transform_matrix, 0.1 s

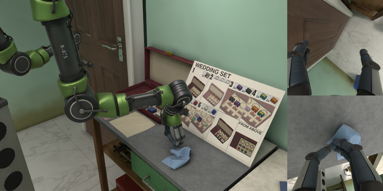R 358 -458 833, -9 -23 -97, -35 -90 25, 0, tips 0 -6 144, 12 2 146, -12 3 146. L 596 221 905, 48 0 -88, -88 0 -48, 126, tips 0 75 145, 12 -74 147, -12 -74 147. Camera -424 -798 1514, 75 46 -47, 51 -86 -4
right matrix: 0.931 -0.354 -0.092 0.358 -0.366 -0.902 -0.228 -0.458 -0.002 0.246 -0.969 0.833; gripper: 0.000; thumb: 0.000 -0.006 0.144; index: 0.012 0.002 0.146; middle: -0.012 0.003 0.146
left matrix: -0.001 -0.879 0.478 0.596 -1.000 0.001 0.000 0.221 0.000 -0.478 -0.879 0.905; gripper: 0.126; thumb: 0.000 0.075 0.145; index: 0.012 -0.074 0.147; middle: -0.012 -0.074 0.147

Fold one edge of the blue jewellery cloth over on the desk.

right matrix: 0.931 -0.354 -0.092 0.359 -0.366 -0.902 -0.228 -0.459 -0.002 0.246 -0.969 0.829; middle: -0.012 0.002 0.146
left matrix: -0.001 -0.878 0.479 0.596 -1.000 0.001 0.000 0.220 0.000 -0.479 -0.878 0.905
